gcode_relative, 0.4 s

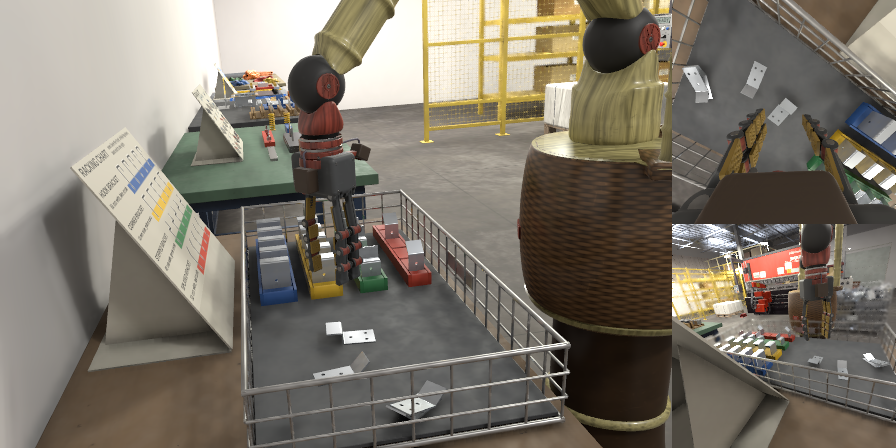R 505 410 159, -1 0 -100, 87 -50 0, 60. Base. Camera 264 1210 500, 26 -91 -31, -97 -25 -6

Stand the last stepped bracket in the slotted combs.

G91 G1 X7.0 Y-2.1 Z-22.3 A-7.5 B8.5 C-15.2 S55.8
